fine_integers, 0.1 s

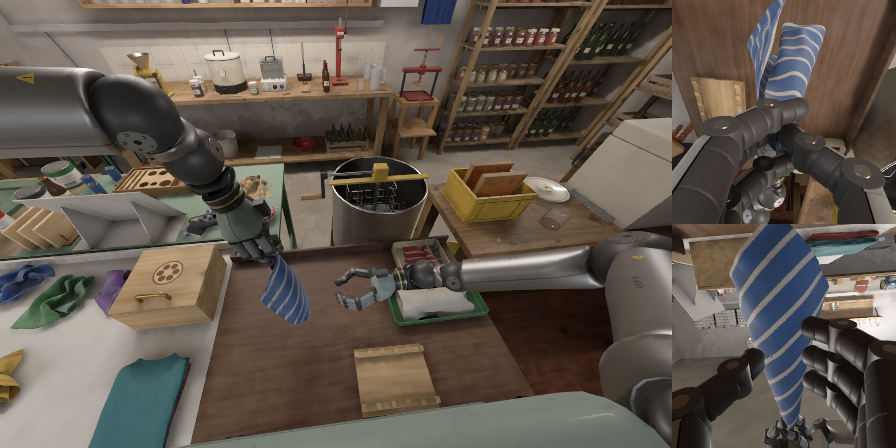R 429 -58 195, 0 98 -19, -100 0 0, 26, tips 0 -22 145, 23 21 147, 0 21 147, -23 21 146. L 438 103 389, -1 -24 -97, 100 0 -1, 0, tips 0 5 144, 23 7 143, 0 -11 150, -23 5 143. Base. Camera 135 -9 779, 68 -7 -73, -11 -99 0
42883,-5764,19520,-13493,13414,11126,2569,0,-2250,14482,2303,2108,14657,0,2090,14662,-2303,2084,14650,43762,10298,38895,20996,20977,-2592,0,0,481,14403,2303,729,14264,0,-1071,14950,-2303,543,14295,0,0,0

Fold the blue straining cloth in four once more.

42884,-5769,19523,-13492,13414,11127,2549,0,-2235,14487,2303,2097,14662,0,2136,14650,-2303,2020,14655,43753,10265,38927,20663,21287,-2559,0,0,-878,13726,2303,736,14256,0,621,14253,-2303,561,14252,21,-8,-2
